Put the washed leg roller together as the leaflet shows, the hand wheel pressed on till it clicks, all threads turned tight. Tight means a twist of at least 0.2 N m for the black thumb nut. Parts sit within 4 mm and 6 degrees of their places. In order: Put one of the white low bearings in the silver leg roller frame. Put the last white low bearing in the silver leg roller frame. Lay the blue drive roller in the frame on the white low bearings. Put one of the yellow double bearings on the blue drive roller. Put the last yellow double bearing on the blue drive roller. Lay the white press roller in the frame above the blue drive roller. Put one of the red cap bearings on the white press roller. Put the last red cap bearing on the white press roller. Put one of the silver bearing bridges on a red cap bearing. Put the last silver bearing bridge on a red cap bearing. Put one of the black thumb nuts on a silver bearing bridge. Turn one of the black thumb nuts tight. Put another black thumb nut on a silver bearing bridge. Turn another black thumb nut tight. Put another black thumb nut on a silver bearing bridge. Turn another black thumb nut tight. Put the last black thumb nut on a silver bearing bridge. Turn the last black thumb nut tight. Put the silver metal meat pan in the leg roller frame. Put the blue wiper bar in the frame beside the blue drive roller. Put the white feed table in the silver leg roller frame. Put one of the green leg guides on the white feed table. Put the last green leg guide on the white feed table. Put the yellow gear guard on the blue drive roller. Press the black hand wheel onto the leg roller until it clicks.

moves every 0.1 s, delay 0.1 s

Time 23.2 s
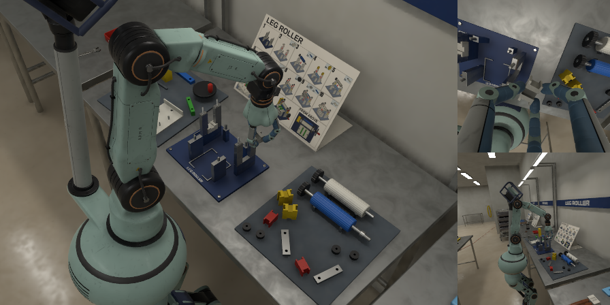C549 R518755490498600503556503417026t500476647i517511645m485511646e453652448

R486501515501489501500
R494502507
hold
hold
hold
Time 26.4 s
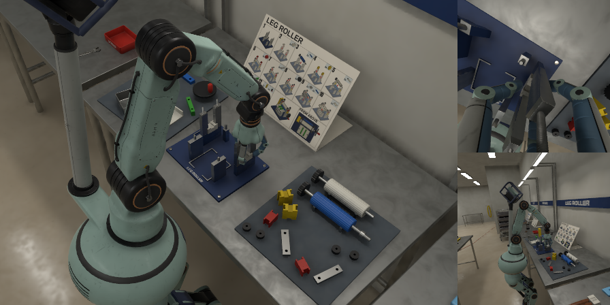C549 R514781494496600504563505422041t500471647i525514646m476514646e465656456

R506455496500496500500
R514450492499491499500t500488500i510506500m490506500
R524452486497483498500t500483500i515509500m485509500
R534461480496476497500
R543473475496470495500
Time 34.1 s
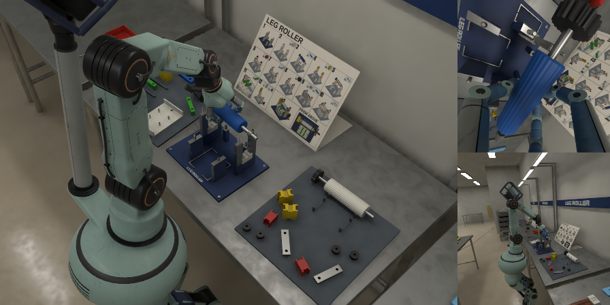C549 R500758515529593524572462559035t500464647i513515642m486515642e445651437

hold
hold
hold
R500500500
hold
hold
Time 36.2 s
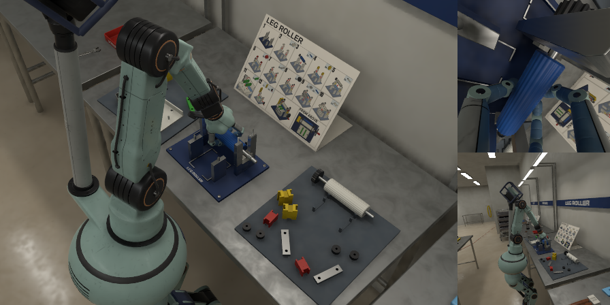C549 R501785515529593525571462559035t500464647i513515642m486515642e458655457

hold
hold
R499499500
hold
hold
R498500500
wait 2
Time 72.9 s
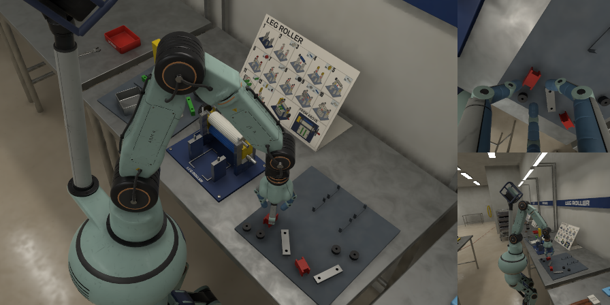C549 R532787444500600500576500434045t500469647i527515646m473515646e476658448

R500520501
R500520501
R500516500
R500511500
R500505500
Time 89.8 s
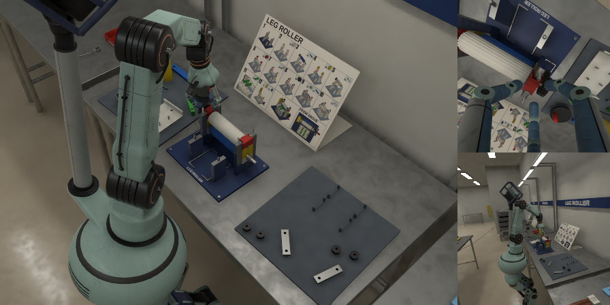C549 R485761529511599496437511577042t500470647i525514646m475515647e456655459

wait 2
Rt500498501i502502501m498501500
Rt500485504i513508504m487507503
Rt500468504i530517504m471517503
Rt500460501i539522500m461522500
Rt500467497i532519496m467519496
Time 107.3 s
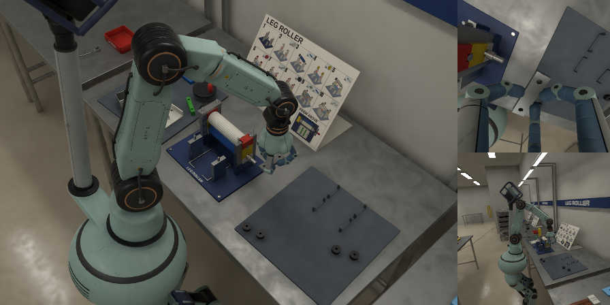C549 R529766475500600499560499420022t500476632i514510630m487510630e461654451

R468482543501496501500
R470484540501497501500
R478490529501498501500
R487497518
R494501509501499501500i500493498
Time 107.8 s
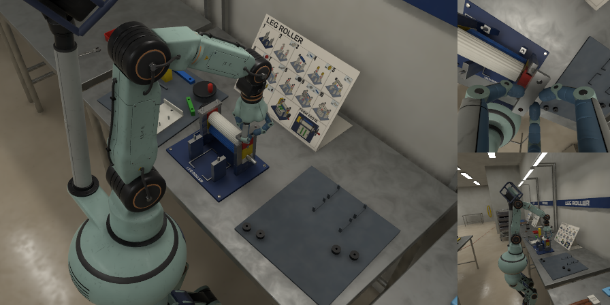C549 R515760493500600499564499423022t500476632i514510630m486510630e455653449

hold
hold
R500502499501501499500
R499505499500502497500m500493498
R499508499
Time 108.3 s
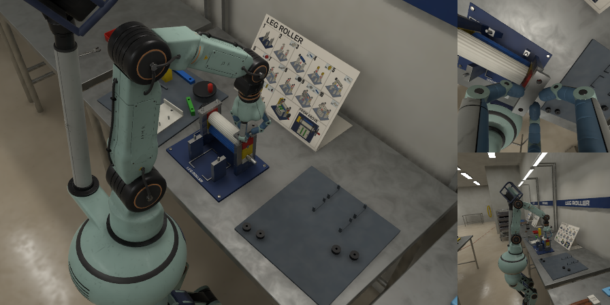C549 R515762494501600499563499423022t500476632i514509630m487510630e454653449

R500510500500501499500
R501512500
R500514500
R499509500
hold
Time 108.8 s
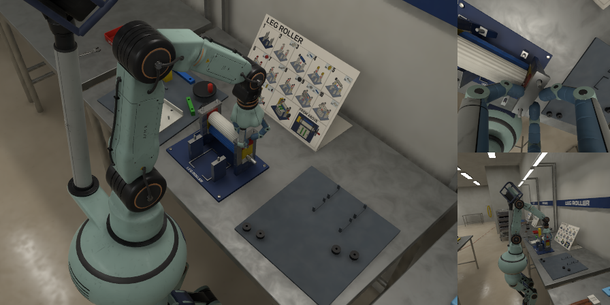C549 R515768493502600499563498422022t500476632i514509630m486509630e457653451

R500500500
hold
R500501500t500506498i499497499m501496499
Rt500502499i500498499m500498499
Rt500499500i501500500m499500500
Rt500497500i503501500m497502500
Rt500495500i505503500m495503500
Rt500495500i509504501m490504501
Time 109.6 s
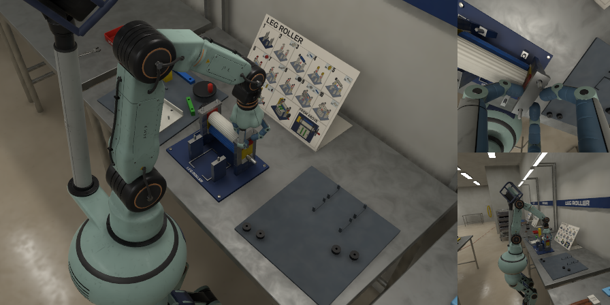C549 R514768493502600499563498422029t500472632i516511630m484511630e457653451

R500498500t500499500i508503502m492503502
R500490500
R500480500t500502500
R500470500
R500465500
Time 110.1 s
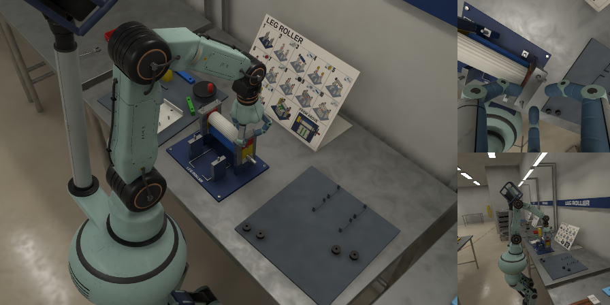C549 R515759494502600500563498422040t500472632i524514632m476514632e453652448

R500470499
R500480500
R500490500
R500497500
hold
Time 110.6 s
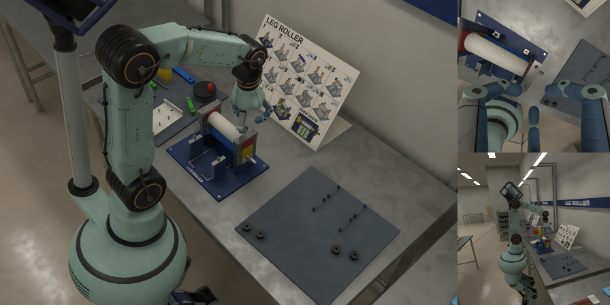C549 R515750493502600500563498422040t500472632i524514632m476514632e449652445

hold
hold
B496505500
B489513499
B482521499
B478525499
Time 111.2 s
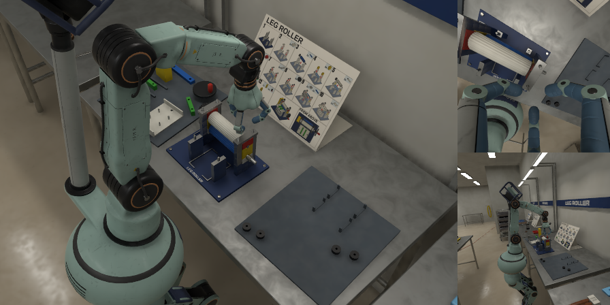C549 R509750494502600499563498422040t500472632i524514632m476514632e443652447

B479524499
B485518500
B493509500
hold
hold
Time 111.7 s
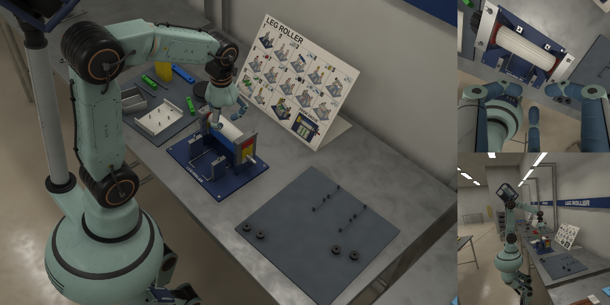C549 R498750496502600499563498422040t500472632i524514632m476514632e433652448

hold
hold
hold
hold
hold
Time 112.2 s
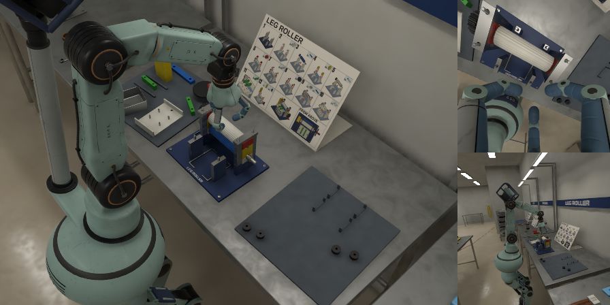C549 R498750496502600499563498422040t500472632i524514632m476514632e433652448

Rt500494504i505503504m495503504
Rt500472511i525514512m475514512
Rt500444506i551529508m449529508
Rt500436493i559534494m441534494
Rt500450485i546527484m454527484
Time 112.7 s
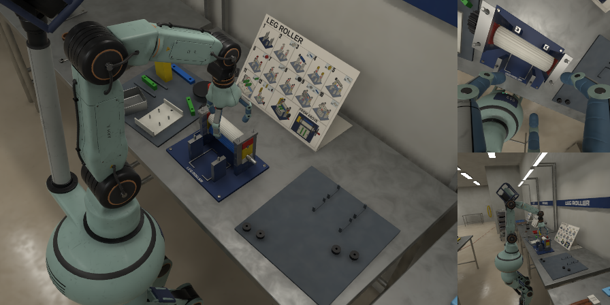C549 R498750496502600499563498422142t500417640i571541643m429541643e433652448

Rt500474487
Rt500490493m490505492
Ri503502497
Rt500502502i499499501m501499501
R502499499500499500500t500512510i489493508m512494508
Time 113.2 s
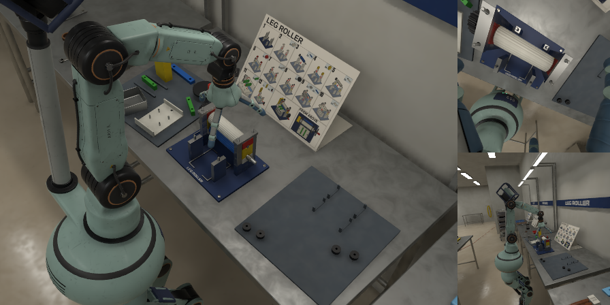C549 R498750496502600499563498422142t500392628i595555629m405555629e433652448

R504497497500498500500t500512510
R509498492500496500500t500513510i490494507m510494507
R516502487500494500500t500512508i492495506m510494507
R522506482500491500500t500511507i489494508m510494508
R527509478500489500500t500510506i490495507m509495507
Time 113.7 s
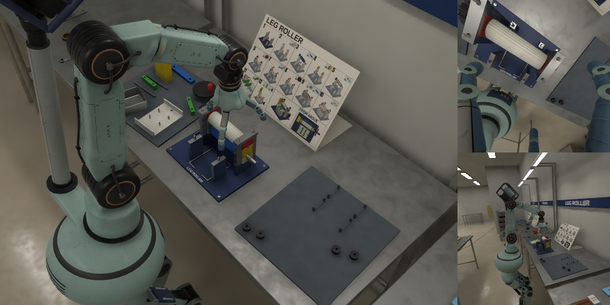C549 R505750490502600500570499429142t500412643i579545641m422545641e435652450

R530511475499488500500t500508503i490495505m509495505
R531511475499487500500t500507502i490494503m510494503
R532512474500487500500t500505501i492495502m509494502
R531513473500487499500t500504500i488493501m512493501
R531513473499487499500t500505500i489494500m510494500
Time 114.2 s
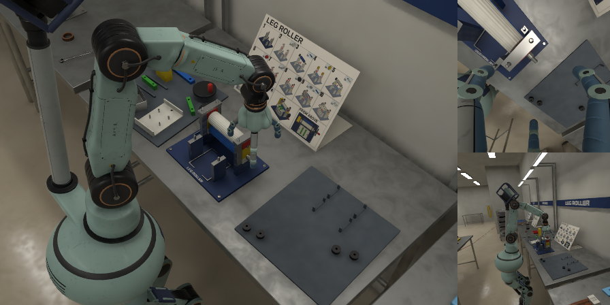C549 R522757476501600501585500448133t500423647i564537647m437536647e446654454

R531512473499486500500t500509500i490494500m510495500
R531512473499487500500t500509500i490494500m510495500
R531513473499487499500t500508500i490494500m510494500
R530513473500487499500t500508500i490494500m510494500
R530513473500487500500t500508500i490494500m510494500
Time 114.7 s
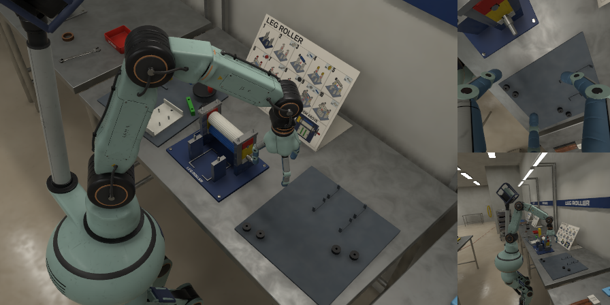C549 R539764461501600501596500471099t500436647i547527647m453527647e462659453

R531513472499486500500t500509500i490494500m510494500
R530513472499486499500t500509500i490494500m510494500
R530513473499487499500t500509500i490494500m510494500
R530513473499487499500t500509500i489494500m511494500
R529514473500487500500t500510500i489494500m511494500
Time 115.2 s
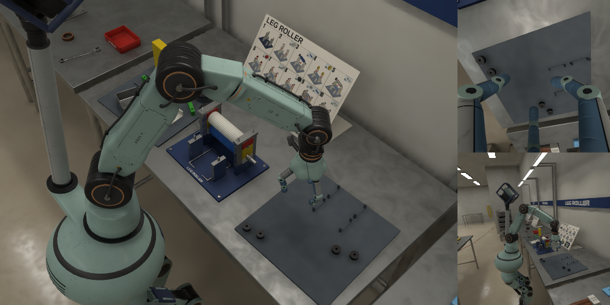C549 R555771445500600501600500497066t500451647i532518647m468519647e478668449

R529514473500487500500t500512500i495497500m505497500
R529514473499487499500t500512500i495497500m505497500
R529514473499487499500t500513500
R530514472499487499500t500502499i497498499m503498499
R529514472500487500500t500505498i493496497m508495497
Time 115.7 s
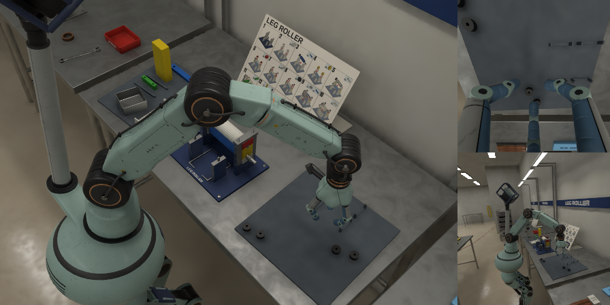C549 R571779430500600500598500522042t500468647i524514647m476514647e493680442

R528515473500486500500t500503500i499500500m501499500
R528515474499487499500t500506499i496498499m504498499
R524513478499489499500t500508498i492495497m507496497
R519512482500491499500t500500501i501501500m498501500
R513510488500494499500t500500501i505503502m495503502
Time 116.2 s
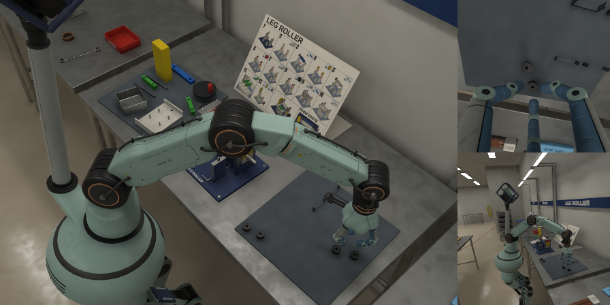C549 R585786417499600500590500543027t500474645i517510644m483510644e504696434

R507508493499497499500
R503505497
R501502499500499500500
R500500500
hold
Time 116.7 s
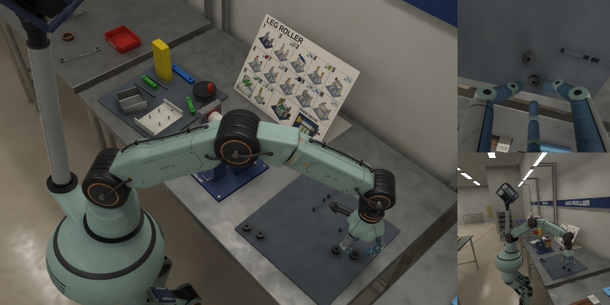C549 R587789415500600500588500547037t500473646i523513647m477513647e506699432

hold
R500506500
R500514499
R500519499
R500521500
R500518501
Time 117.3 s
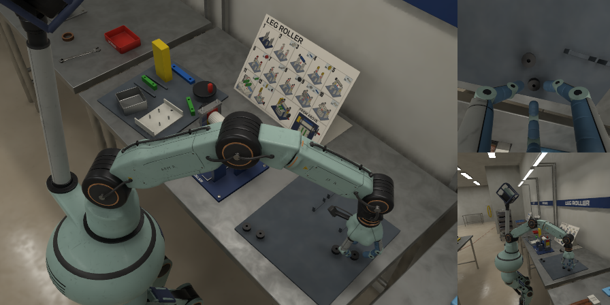C549 R587795415500600500588500547037t500473646i523513647m477513647e508702432

R500513500
R500507500
hold
R500500500
Rt500508500i493496500m507496500
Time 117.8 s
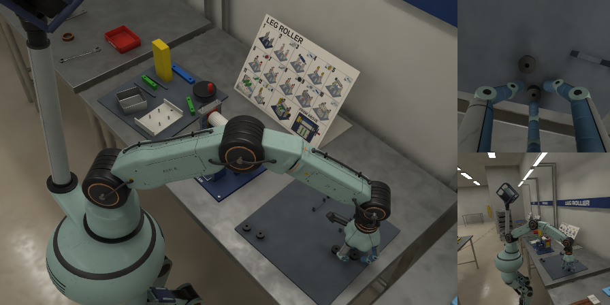C549 R587800415500600500588500547037t500473646i523513647m477513647e508703432

Rt500501500i498498499m503498499
Rt500501500i499499500m501499500
Rt500505500i496498500m504498500
Rt500505500i497498500m504498500
Rt500505500i496498500m504498500
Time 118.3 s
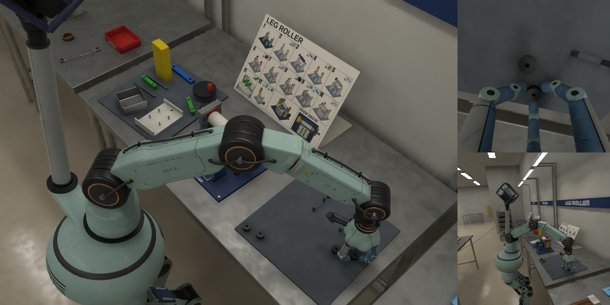C549 R587800415500600500588500547024t500480646i518510647m483510647e508703432

Rt500504500i496498500m504498500
Rt500503499i496498498m504498498
Rt500505497i492495496m508495496
Rt500508496i489494494m511493494
hold
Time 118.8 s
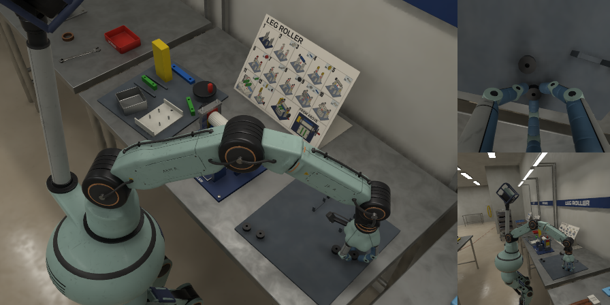C549 R587800415500600500588500547020t500482646i516509646m484509646e508703432

Ri491494495m510494495
hold
hold
R498493502500499500500
R495486505500496500500
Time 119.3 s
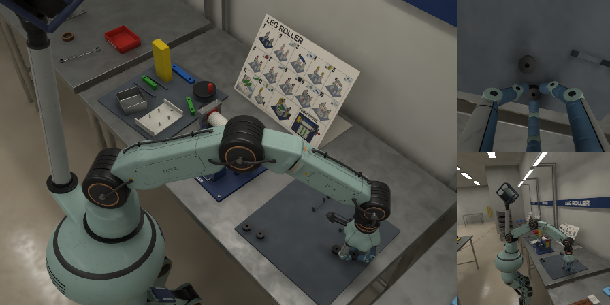C549 R587799415500600500588500547020t500482646i516509646m484509646e508702432

R485481515500487500500
R476479525500478500500
R467476533500471500500
R461473538500466500500
R459473541500465501500
